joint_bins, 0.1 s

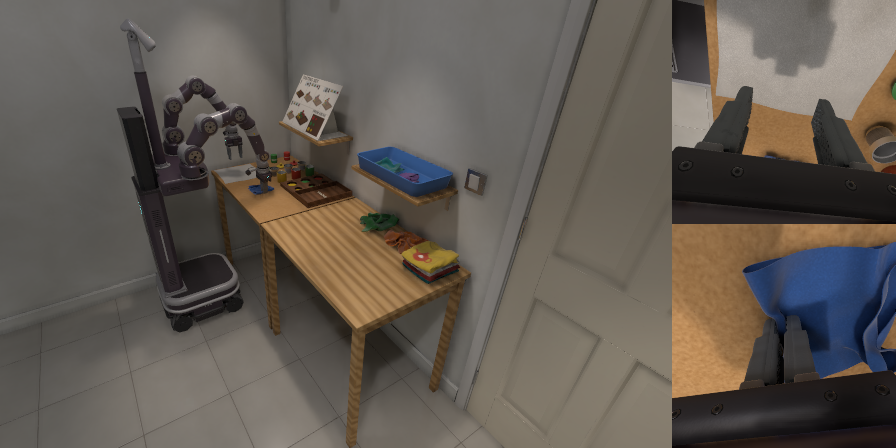R joints -6 37 30 93 9 21 -8, 439 -140 15, -1 5 -100, -9 99 5, 9. L joints -1 9 34 105 4 32 -92, 392 172 134, -1 -4 -100, 100 0 -1, 58. Torso joints 658. Base. Camera -306 -2020 951, 48 72 -50, 84 -54 2

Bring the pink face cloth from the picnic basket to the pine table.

126 123 127 132 123 128 136 16 128 128 128 128 128 128 128 158 128 128 128 128
